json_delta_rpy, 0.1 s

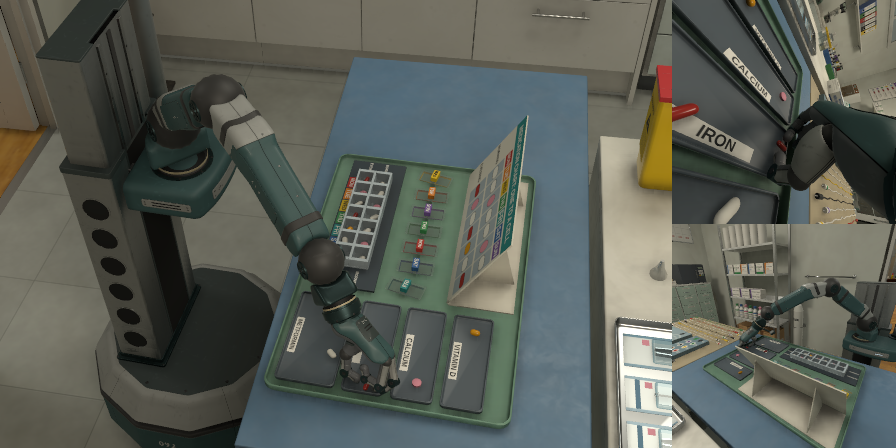R 582 -516 8, -10 -36 -93, 95 -31 1, 11, tips 17 28 106, 17 65 108, 6 43 74. Base. Camera 780 -1377 1275, -19 69 -70, 97 23 -3

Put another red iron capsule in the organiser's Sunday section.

{"arm": {"grip": 0.10, "thumb": {"thumb_x": 0.1, "thumb_y": 2.5, "thumb_z": 0.0}, "index": {"index_x": 0.1, "index_y": -2.4, "index_z": 0.0}}}
